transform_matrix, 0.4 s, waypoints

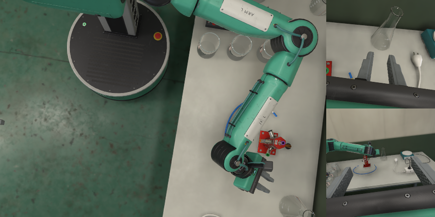R 566 -44 455, 8 99 -7, 99 -7 9, 110. L 566 676 144, 33 77 -55, 94 -28 17, 26. Camera 490 330 1169, -10 -1 -99, -17 99 0
right matrix: -0.084 0.993 0.079 0.566 0.079 -0.073 0.994 -0.044 0.993 0.090 -0.072 0.455; gripper: 0.110
left matrix: 0.025 0.945 0.327 0.566 0.576 -0.281 0.768 0.676 0.817 0.169 -0.551 0.144; gripper: 0.026

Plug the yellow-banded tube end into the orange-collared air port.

right matrix: -0.085 0.993 0.079 0.565 0.077 -0.073 0.994 -0.044 0.993 0.090 -0.071 0.455
left matrix: -0.138 0.987 -0.083 0.541 0.612 0.151 0.777 0.668 0.779 0.056 -0.624 0.083
